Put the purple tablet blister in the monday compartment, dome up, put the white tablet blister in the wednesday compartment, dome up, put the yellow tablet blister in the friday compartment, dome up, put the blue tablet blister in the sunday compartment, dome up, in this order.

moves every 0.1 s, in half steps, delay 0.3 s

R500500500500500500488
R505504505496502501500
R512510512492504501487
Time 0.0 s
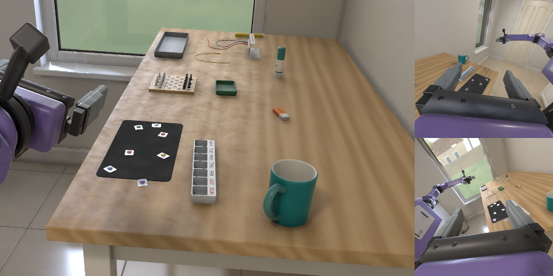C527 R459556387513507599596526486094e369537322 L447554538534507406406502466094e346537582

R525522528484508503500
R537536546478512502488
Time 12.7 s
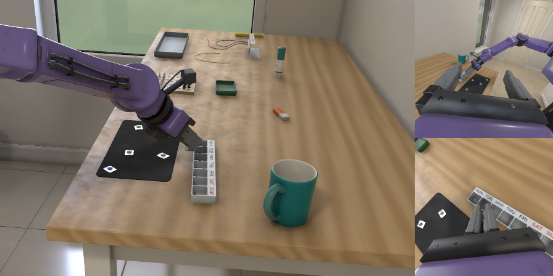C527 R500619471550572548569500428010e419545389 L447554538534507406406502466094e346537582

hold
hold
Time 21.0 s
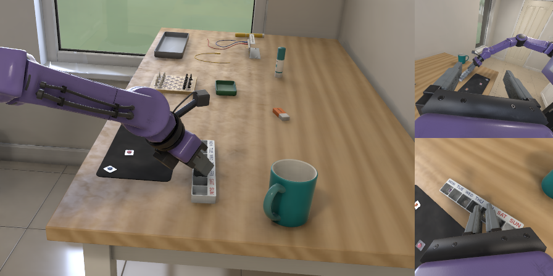C527 R506622452550573546568500427014e418548378 L447554538534507406406502466094e346537582

R391472517496498503500e475384507
R375482518497498505506e466374528
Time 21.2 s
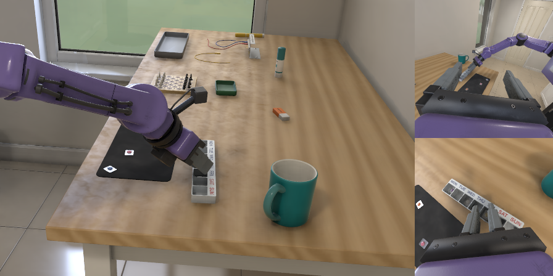C527 R504620452550573546568500427021e418546378 L447554538534507406406502466094e346537582

R369494515495498505500e466394524
R368504513495498507506e474442490
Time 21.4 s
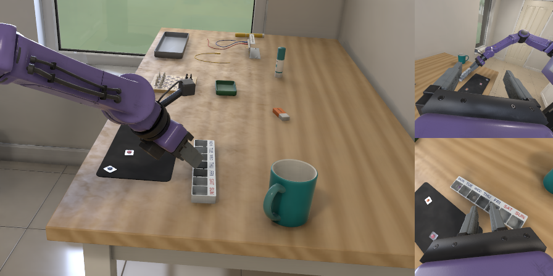C527 R497617453549574547569500427027e417539376 L447554538534507406406502466094e346537582

R377512514e485486462
R389516514497498505500e495506458
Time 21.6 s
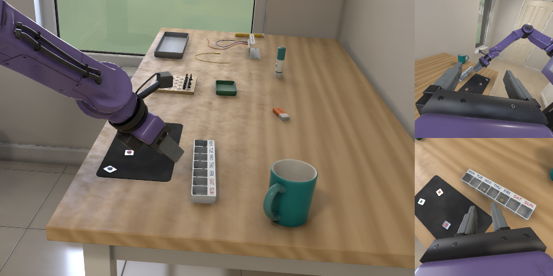C527 R489616454549574546569499428033e414528378 L447553538534507406406502466094e346537582

R415520511497498505500e499512474
R443522510e504514487
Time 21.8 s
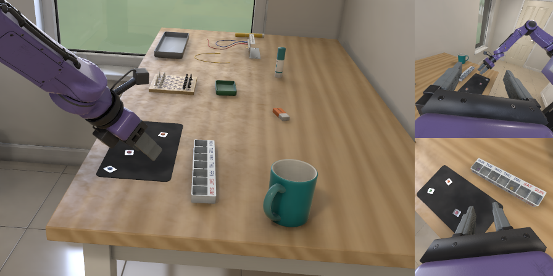C527 R475616456547576545570499428039e412521379 L447554538534507406406502466094e346537582

R470518505
hold
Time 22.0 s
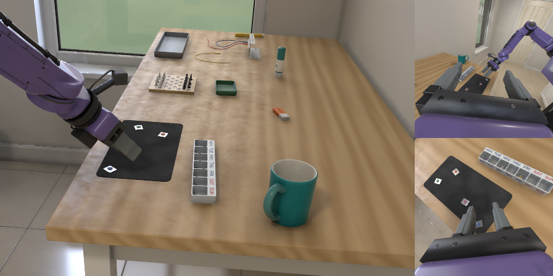C527 R465617456546577545570500428039e411522374 L447553537534507406406502466094e346537582

hold
hold
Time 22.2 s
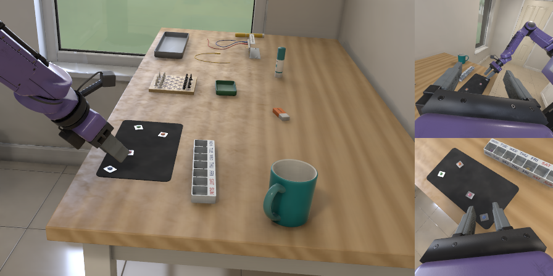C527 R461619457545578544570500429039e411523373 L447554538534507406406502466094e346537582

hold
R500510502500500500490
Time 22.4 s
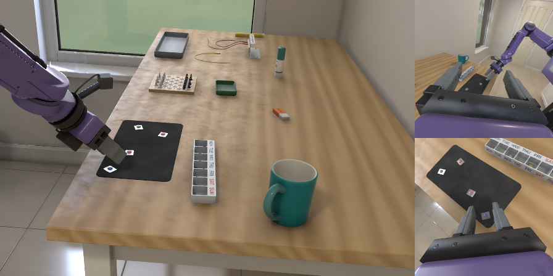C527 R460620457545578544570500429039e412524373 L447554538534507406406502466094e346537582

R500520500500500500481
R498528500
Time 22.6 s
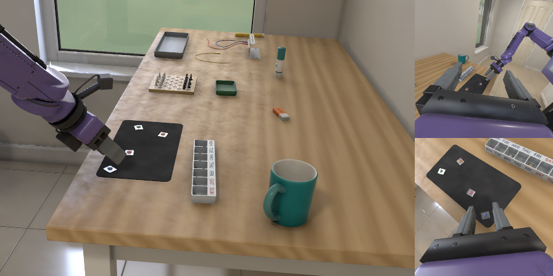C527 R460620457545578544570500429039e412524373 L447554538534507406406502466094e346537582

R500524498500500500497
R500520500
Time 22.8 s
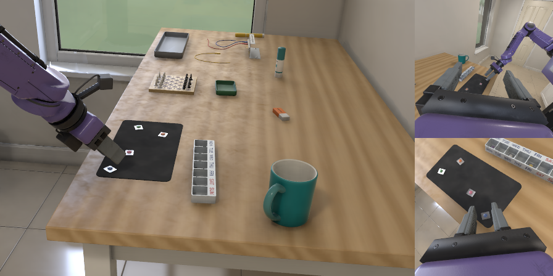C527 R460621457545578544570500429021e412524373 L447554538534507406406502466094e346537582

R500514500
hold
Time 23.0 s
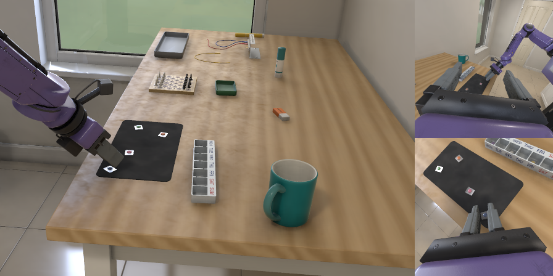C527 R460623457545578544570500429017e413526373 L447554538534507406406502466094e346537582

hold
hold
